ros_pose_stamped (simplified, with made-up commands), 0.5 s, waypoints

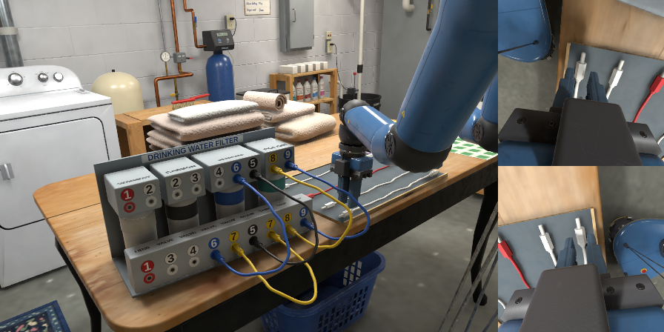R 295 -545 52, -3 -10 -99, -96 29 0, 19. L 413 -153 50, 2 10 -100, 96 -28 0, 22. Base. Camera 45 728 485, 58 -75 -33, -80 -60 -5
right_pose: {position: {x: 0.2948, y: -0.5454, z: 0.0519}, orientation: {x: 0.596, y: -0.802, z: 0.032, w: 0.041}}
right_gripper: {position: 0.0194}
left_pose: {position: {x: 0.4128, y: -0.1532, z: 0.0498}, orientation: {x: -0.801, y: -0.597, z: -0.039, w: 0.031}}
left_gripper: {position: 0.0224}
base: {forward: 0.0000, left: 0.0000, turn_left: 0.000}

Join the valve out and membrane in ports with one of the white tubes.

right_pose: {position: {x: 0.2952, y: -0.5446, z: 0.0213}, orientation: {x: 0.599, y: -0.799, z: 0.032, w: 0.040}}
right_gripper: {position: 0.0183}
left_pose: {position: {x: 0.4130, y: -0.1532, z: 0.0202}, orientation: {x: -0.805, y: -0.592, z: -0.042, w: 0.029}}
left_gripper: {position: 0.0183}
base: {forward: -0.0001, left: -0.0001, turn_left: 0.000}
